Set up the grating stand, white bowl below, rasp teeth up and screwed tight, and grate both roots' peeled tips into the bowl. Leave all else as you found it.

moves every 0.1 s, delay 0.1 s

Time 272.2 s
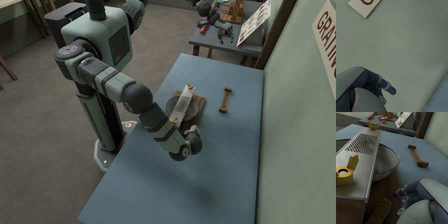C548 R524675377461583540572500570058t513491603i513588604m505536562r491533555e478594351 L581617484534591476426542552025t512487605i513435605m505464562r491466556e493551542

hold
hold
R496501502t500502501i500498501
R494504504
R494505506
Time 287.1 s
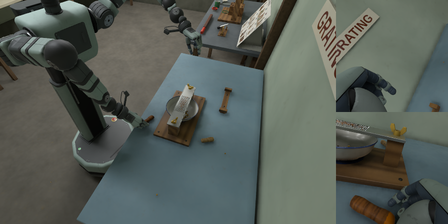C548 R474679397540582541572500431025t513513605i513565605m505536562r491534555e418576380 L536617456527591467442542570025t512487605i513435605m505464562r491466556e466551536

hold
R500501500
R500502500501499500500
R499503500
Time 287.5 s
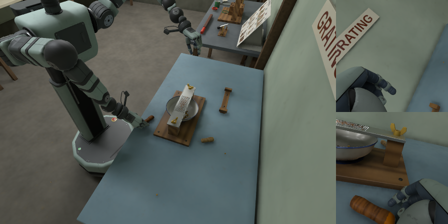C548 R474679397540582541572500431025t513513605i513565605m505536562r491534555e418576380 L536617456527591467442542570025t512487605i513435605m505464562r491466556e467551536

R499504499
R499504500
R499503500
R499499500
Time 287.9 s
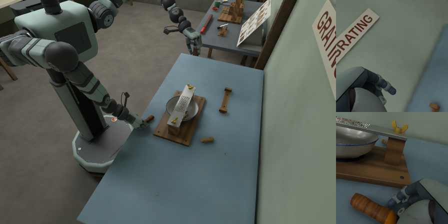C548 R474681397539582542573500431025t513513605i513565605m505536562r491534555e418577379 L536617456527591467442542570025t512487605i513435605m505464562r491466556e467551536

Ri499500500
hold
hold
hold
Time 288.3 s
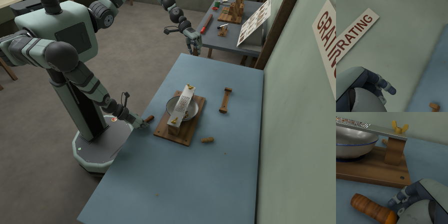C548 R474681397539582542573500431025t513513605i512565605m505536562r491534555e418577379 L536617456527591467442542570025t512487605i513435605m505464562r491466556e467552536

hold
Rt499503500i500498500
Rt499505500i500495500
Rt500505500
R498500500t500505500i500495500
Rt500505500i500495500
Rt500505500
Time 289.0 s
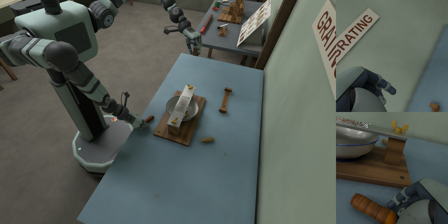C548 R474681397539582542573500431018t513518605i512561605m505536562r491534555e418577379 L536617456527591467442542570025t512487605i513435605m505464562r491466556e467551536

Rt500505500i500495500
Rt499505500i500495500
Rt499505500i500495500
Rt499506500i500495500
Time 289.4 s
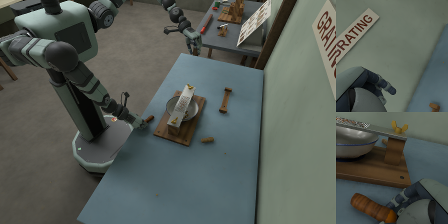C548 R474681397539582542573500431011t513523605i513557605m505536562r491534555e418577379 L536617456527591467442542570025t512487605i513435605m505464562r491466556e467551536

R499500500t500505499i501496499
Rt500510497i501491497m500500498r500500499
Rt501514495i502486495m500500497r500500497
Ri502488496
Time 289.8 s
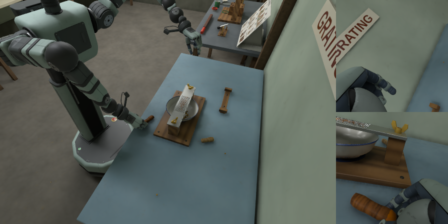C548 R474681397539582542573500431008t513525605i513555605m505536561r491534555e418577379 L536617456527591467442542570025t512487605i513435605m505464562r491466556e467551536

Rt500510497i501492498m500500497
Rt500506498i501495499m500500497r500500498
R499498500r500500498
R499494500m500500497r500500498
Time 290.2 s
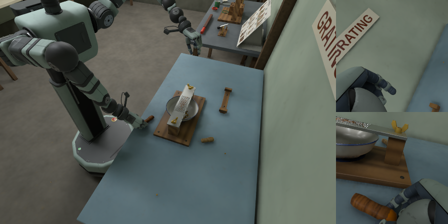C548 R474681397539582542573500431008t513525605i513555605m505536557r491534552e418577379 L536617456527591467442542570025t512487605i513435605m505464562r491466556e467551536

R499487500r500501498
R499478500
R499472500
R499470500
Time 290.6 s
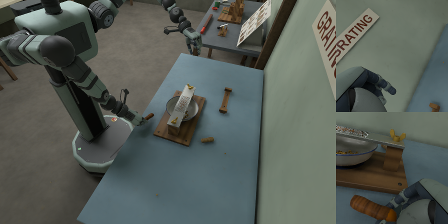C548 R474674397539582542573500431008t513525604i513555605m505536555r491535549e417573379 L536617456527591467442542570025t512487605i513435605m505464562r491466556e467551536

R499473499
R499484499
hold
hold
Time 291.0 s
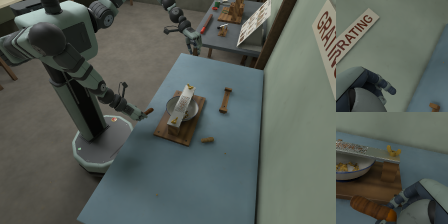C548 R474666397539582542573500431008t513525604i513555605m505536555r491535549e414563380 L536617456527591467442542570025t512487605i513435605m505464562r491466556e467551536

hold
hold
Lt501499500i500499500
Lt518490500i500490500m500500508r500500502
Lt538473492i503469494m498486532r500500517
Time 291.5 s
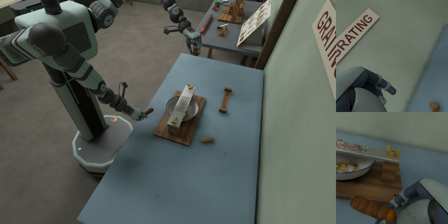C548 R474666397539582542573500431008t513525604i513555605m505536555r491535549e414563380 L536617456527591467442542570025t513487605i513434605m505464562r491466556e467551536

Lt544455478i507457486m498446542r497473542
Lt527444465i508460481m498417521r494429536
Lt498447463i507476485m500420493r494415510
Lt489466475r497435486
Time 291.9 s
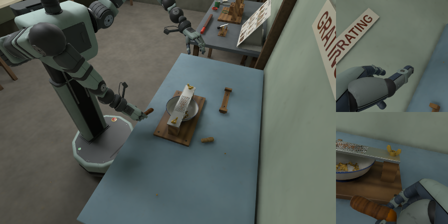C548 R474666397539582542573500431008t513525604i513555605m505536555r491535549e414563380 L536617456527591467442542570030t561438581i519390591m503402605r487425602e467551536

Lt492485487i502495496m501487490r500479489
Lt496495495i500507504m501502501r500498497
Lt500500501i498527510m500523512r501512507
Lt503503502i498543505m500541509r502529508
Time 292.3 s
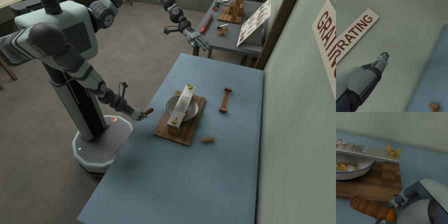C548 R474666397539582542573500431008t513525604i513555605m505536555r491535549e414563380 L536617456527591467442542570019t550414562i522387589m504377591r486386588e467551536

Lt503504504i498537498m500546502r503539504
Lt502503503i499524493m500534493r502537496
Lt502503502r501521494
Rt501506499m500501500
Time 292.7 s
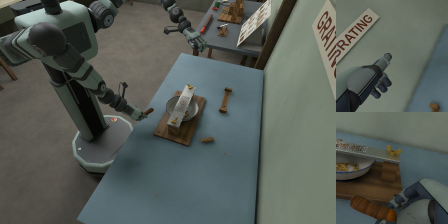C548 R474666397539582542573500431008t513525604i513555605m505536555r491535549e414563380 L536617456527591467442542570000t553418566i519430589m504426595r489428592e467551536

Lt501502501r500504498
R499496499504500499500 L497498496498500502500
R502486495514500500500 L493496485491500510500
R505477491523500500500 L489494475485501517500
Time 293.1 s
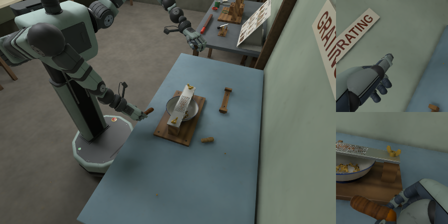C548 R474665397539580545573503431008t513525605i513555605m505537555r491535549e413563379 L535617455524591465441542569000t554420567i519433588m504429593r489434589e467552536

R506472489528499500500t501506498r500500499 L487494470482501520500
R505472489529498500500t501507498i500493498 L486494469481501521500
R506472490529498499500t501506498i500494498 L487494470481501521500
R506473491528499499500 L487495471482501520500
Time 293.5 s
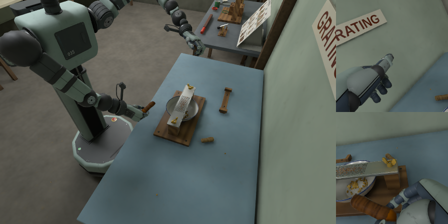C548 R477653394538556573574529439008t514525604i513555605m505537555r491535549e403563366 L529615442497582442430539559000t554420567i519433588m504429593r489434589e471557535

R506472491528499500500t501507498i501493498 L487495471481500520500
R506472491527498498500m500500499r500501499 L486495470481500520500
R506471491525498493500t501506499i501494499r500501500 L486495470481501521500
R505471491522498487500t501508498i501493498 L486496469482501520500
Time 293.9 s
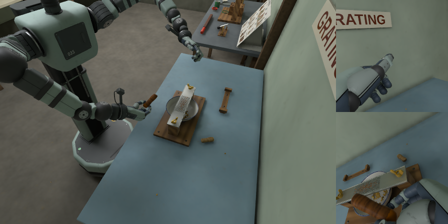C548 R480640391537522590576548457008t514525604i513555605m505537554r491536548e394569356 L524612429475559423419531550000t554420567i519433588m504429593r489434589e477564532

R506470492520498482500t500509498i501491498r500500499 L485496469482501520500
R507469492518499479500t501511497i502489497m500500499 L485496469481501520500
R507468491517499478500t501512497i502488497 L486496469481501521500
R507467492517499478500t501513496i502487496 L485497469481500521500
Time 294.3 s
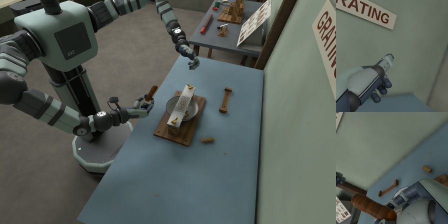C548 R483626387535487593589536472008t514526604i513554605m505537554r491536547e390582349 L517610415460527412413518545000t554420567i519433588m504429593r489434589e483572525

R507468492518499478500 L485497470482500520500
R506472494516499480500 L484496470482501520500
R503484497509499488500i502487496 L482495470481501520500
R500494500503500496500t500513496 L479495471484500518500
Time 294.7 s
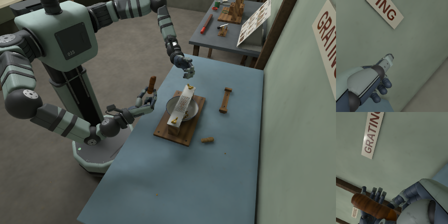C548 R486613384524457587597514479007t514526604i513554605m505537553r491536547e392599350 L511607402456491411410502544000t554420567i519433588m504429593r489434589e488582514

L475493473491500510500
Rt500512496 L472490475497500503500
Rt500507498i501492498m500501499 L470489477499500500500
Rt500505499i501494499m500501500 L469490477
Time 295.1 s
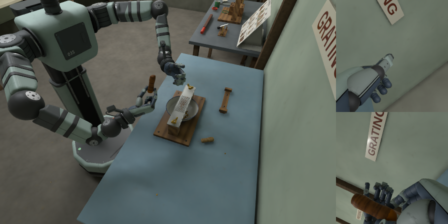C548 R486612384524456586597513479007t514526604i513554605m505537553r491536547e393601351 L501604391459474413410496544000t554420567i519433588m504429593r489434589e490587503

Rm500500501r500500501 L469490478
L473491481
Ri501494498 L483495489
L493498497
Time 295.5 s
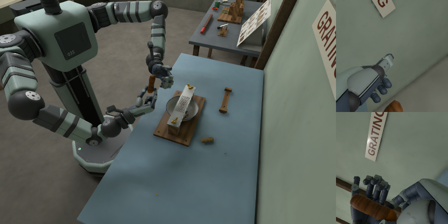C548 R486612384524456586597513479009t513525605i513555605m505538554r491536548e393601351 L490600382459474413410496544000t554420567i519433588m504429593r489434589e490585495

hold
L500499502
hold
hold
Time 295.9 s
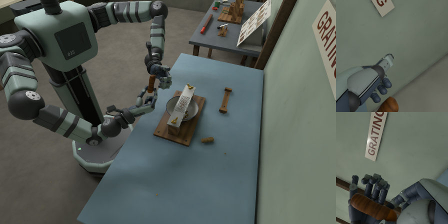C548 R486612384524456586597513479009t513525605i513555605m505537554r491536548e393601351 L489600382459474413410496544000t554420567i519433588m504429593r489434589e490585494

L500499501
hold
hold
L491501495503501501500
L484502488505501502500
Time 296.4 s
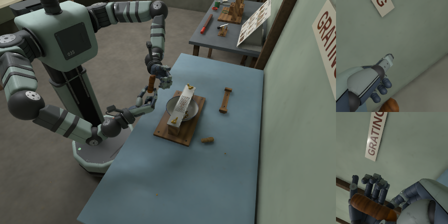C548 R486612384524456586597513479009t513525605i513555605m505537554r491536548e393601351 L489600382459475413410495544000t554420567i519433588m504429593r489434589e490585494

L481500487
L483498491501500501500i500504498m500505498r500504498e499501490
L487498495i500511494m501512494r501511493e500502494
L490498498i500510494m501512493r501511493e500502496
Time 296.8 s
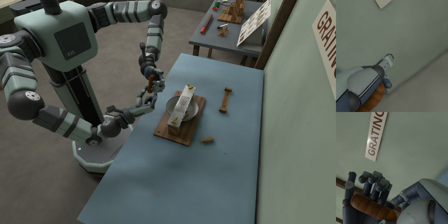C548 R486612384524456586597513479009t513525605i513555605m505537554r491536548e393601351 L482600377458477412411492544000t554420567i519435587m504432592r489436588e489583490

L494498499i500510493m500511493r501510493
Li499508492m500509492r500509492
Li499507492m500508491r500508491
L499499501i500506492m500507491r500507491
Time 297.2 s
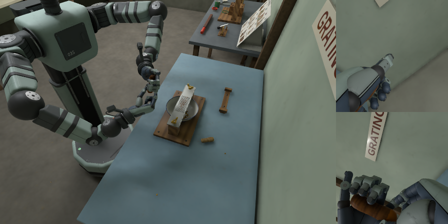C548 R486612384524456586597513479009t513525605i513555605m505537554r491536548e393601351 L480600377458477412411491544000t554420567i519448578m504446582r490450578e489583489

Li500505492m500506491r500505491
Li500505491m500506490r500500501
L500499500i500505491m500506490
L500499499i500505491m500506490
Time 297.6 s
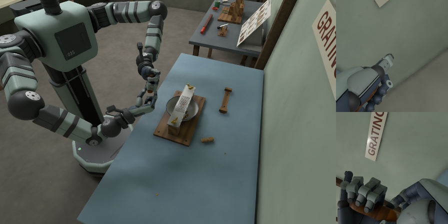C548 R486612384524456586597513479009t513525605i513554605m505537554r491536548e393601350 L481600377458477412411492544000t554420567i519454567m504454570r490455571e489583489

L500499499i501505491m500505490r500499501
L500500499i501500500m500499500r500501499
R499499501 Lt499499500i500500499m500500499r500501498
L500499500t498498499i500500499m500500499r500502498
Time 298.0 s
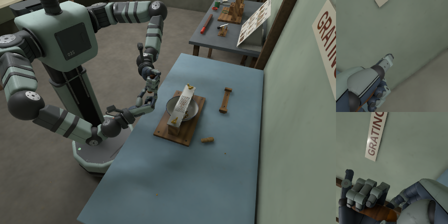C548 R486612384524456586597513479009t512524605i513554605m505537554r491536548e393601350 L481600376458477412411492544000t554420567i520458561m504458563r490454573e489583489

Lt496498499i499500498m500500498r500502497
L499499501t496498499i500500497m500500497r500502496
Lt496498499i500500497m500500497r500502496
Lt496498499m500500496
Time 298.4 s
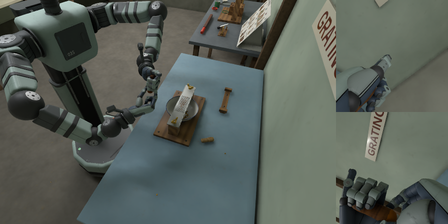C548 R486612384524456586597513479009t512524605i513554605m505538554r491536548e393601351 L481600376458477412411492544000t550418566i519458560m504458561r490456570e489583489

Li500500497r500502497
Rt502507498m500500501r500500501 Li500500497m500500496r500501497
Li500500497r500501497
Lt499500500i500500497r500501497
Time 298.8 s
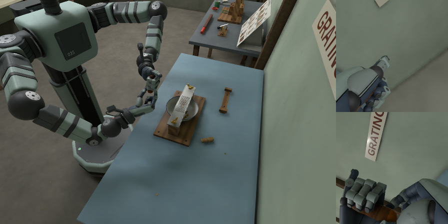C548 R486612384524456586597513479009t512525605i513554605m505537554r491536548e393601351 L481600376458477412411491544000t547416565i519459559m504459559r490458566e489583489

Li500500497m500500496r500501497
L499500502i500500497r500501497
Li500500497r500501497
Li500500497m500500496r500501497
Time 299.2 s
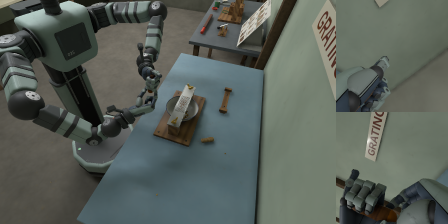C548 R486612384524456586597513479009t512525604i513555605m505537555r491536549e393601351 L481600376458477412411492544000t546416565i519460558m504460558r490459562e489583489

Li500500497r500501497
Lr500500497
Rt501503499i500497499 Li500500497m500500496r500500497
Rt499500500i500499500 Lr500500497
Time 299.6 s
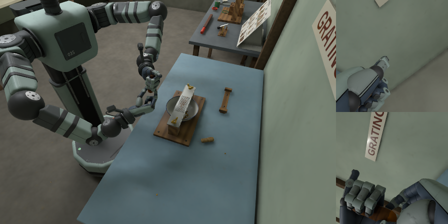C548 R486612384524456586597513479008t513525604i513555605m505537555r491536549e393601351 L481600376458477412411492544000t546416565i519461557m504461556r490460559e489583489

Rt500499500i500501500 Li500500497r500500497
Rt500499500 Li500500497m500500496
Rt500499500i500501500 Lr500500497
Rt500498500i500502500 Li501500497
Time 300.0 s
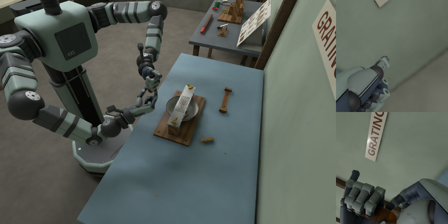C548 R486612384524456586597513479010t512524604i513556605m505537555r491536549e393601351 L481600376458477412411492544000t546416565i518463555m504463555r490460556e489583489

Rt500495500i500505500 Li501499497m500499496
Rt500491500i500508500m500500502r500499503 Li500499497r500500497
Ri500506500m500500505r500498505 Li500499497m500499496
Rm500500505r500498505 Li500499497
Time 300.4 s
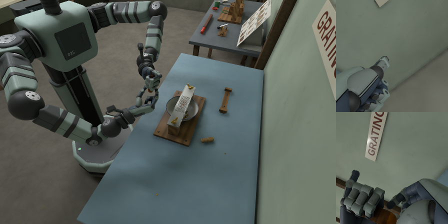C548 R486612384524456586597513479019t512518604i513562605m505537556r491535550e393601350 L481600376458477412411492544000t546416565i519464554m504464553r490461555e489583489

Rm500500505r500499504 Li500499497m500499496r500500497
Rm500499503 Li500499497
Rm500499502 Li500499497m500499496
Li500499497r500500497
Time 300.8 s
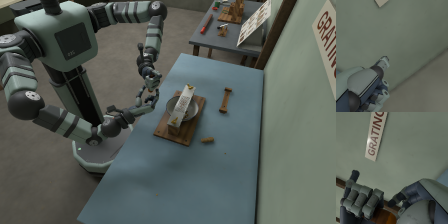C548 R486612384524456586597513479023t512514604i513564605m505537561r491534555e393601351 L481600376458477412411492544000t546416565i519465553m504465552r490462553e489583489

R499499500m500500501 Li500499497m500499496
R498500499
R496503493t501499500i500502500 Li501499497r500500497
R494509483 Lm500498496
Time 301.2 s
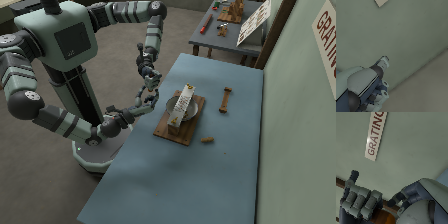C548 R486612383524456587597513480023t512514604i513564605m505537562r491534555e393601350 L481600376458477412411492544000t546416565i518465551m504466550r490463552e489583489

R491515472499500500500 Li500499497
R489521465498499500500 Lm500498496r500499497
R491527472492497499500e499538511 L500501501m500498496
R496531492482494499500e506532515 L503503503r500499497
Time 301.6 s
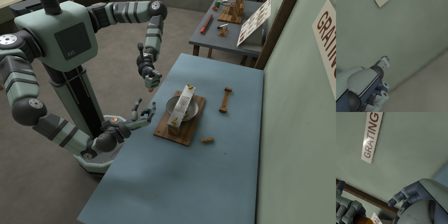C548 R482620371523458588597512480025t513513604i513565605m505537562r491534555e391609351 L481600376458477412411492544000t546416565i519466550m504466549r490464551e489583489

R500532507474493499500e514520517 L511507507502497500500m500498496r500499497
R502531515471492498500e518512518 L520513512505491500500
R502531518471491498500 L529520516507486500500r500499497
R502532517472491499500 L537526519508482500500t502501500
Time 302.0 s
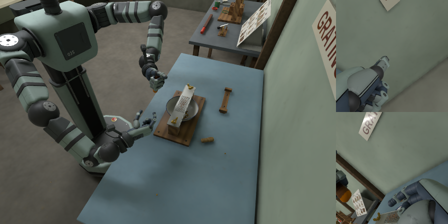C548 R483635373513493599599504487025t513513604i513566605m505537562r491534555e395618357 L488605379466482408407490536000t546416565i518466549m504467547r490465550e489584491

R501532516472492499500 L542531521509480500500t504502501
R501532517472492498500 L545533522510479500500t505502501r500499497
R501524514478494498500 L545532521510480500500
R499511508488497499500 L545532521510480500500
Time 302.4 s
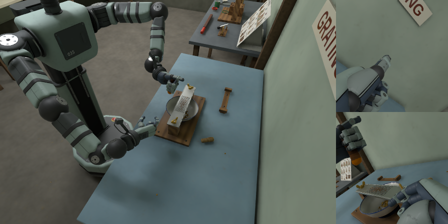C548 R484651379502532595600500498025t513513604i513566605m505537562r491534555e401618362 L507618387493494400401487507000t550418566i518466549m504467547r490466549e490586495

L541532520510480501500r500499497
L534530516509481501500
L525529511507486500500
L516527508r500499497
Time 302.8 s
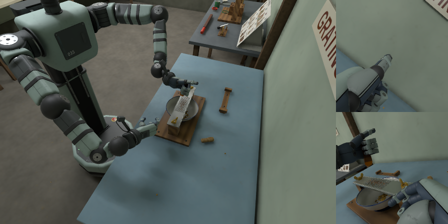C548 R484652380501538593600500499025t513513604i513566605m505537562r491534555e403616363 L524632394520508402403487479000t551419567i519466549m504467546r490466547e490590495

L508526505501498500500
L502524502
L499519501t499499500
Lt497499499r500499497
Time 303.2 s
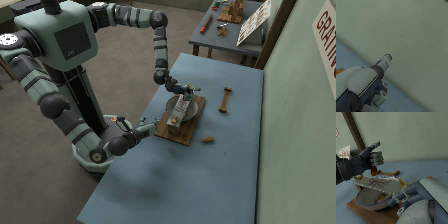C548 R484652380501537593600500499025t513513604i513566605m505537562r491534555e403616363 L528643396524509403404487475000t551418567i519465549m504467546r490466546e490595491

Li501498499
hold
Lt499499500
Lt498499500
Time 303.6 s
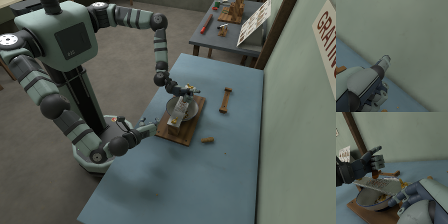C548 R484652380501537593600500499025t513513604i513566605m505537562r491534555e403616363 L528644396524509403404487475000t549417566i519465549m504467546r490467545e490597490

L499500500
L499501500
L498502501
L499503501
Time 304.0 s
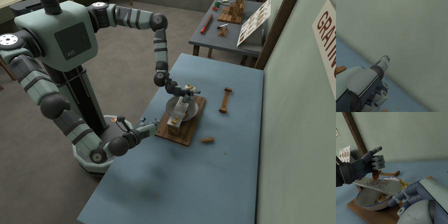C548 R484652380501537593600500499025t513513604i513566605m505537562r491534555e403616363 L528645395524509403404487475000t547417566i519465549m504467546r490467546e490597490

L499503501
L499503501
L499503501
L499503500
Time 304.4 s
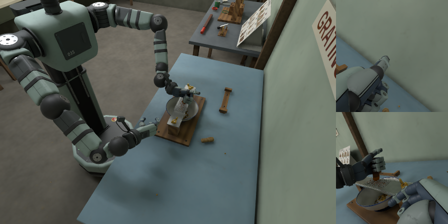C548 R484652380501537593600500499025t513513604i513566605m505537562r491534555e403616363 L528647396524509403404487475000t547417566i519465549m504467546r490467546e489598489

L497503497
L491503480
L487503469
L496503492
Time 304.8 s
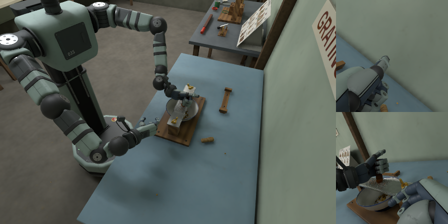C548 R484652380501537593600500499025t513513604i513566605m505537562r491534555e403616363 L526648390524509403404487475000t547417566i519465549m504467546r490467545e489600486

L508503528
L517503550r499498497
L516503548
L504503514
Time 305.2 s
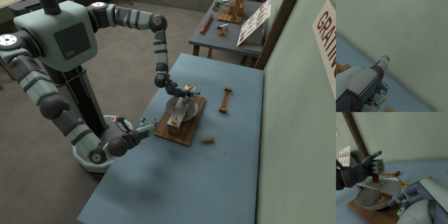C548 R484652380501537593600500499025t513513604i513566605m505537562r491534555e403616363 L530648400524510403404487475000t547417566i519465549m504467546r490467545e489598490

L491503476t501500500r500499497
L482502453t502501500
L482502454
L494502490r500498497
